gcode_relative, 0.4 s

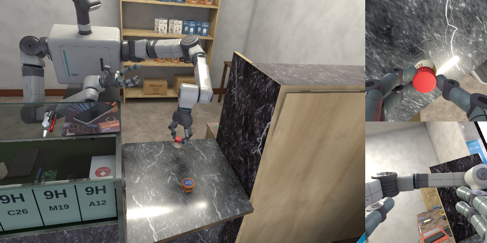R 392 249 321, 25 90 36, 95 -15 -28, 86, tips 0 -54 146, 12 50 146, -12 50 146. L 611 419 94, -9 -6 -99, -69 -71 11, 22, tips 0 20 145, 12 -20 146, -12 -20 146. Camera 1473 184 721, -82 24 -51, 22 97 9

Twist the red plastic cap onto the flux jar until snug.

T1 G91 G1 X17.8 Y51.2 Z-39.6 A6.5 B6.4 C-8.1 S67.1
T1 M100 (thumb) 0.0 8.2 -0.1
T1 M100 (index) 0.0 -5.2 -0.1
T1 M100 (middle) 0.0 -5.2 -0.1
T2 G91 G1 X-26.3 Y-16.3 Z4.9 A-0.6 B1.9 C5.2 S7.4
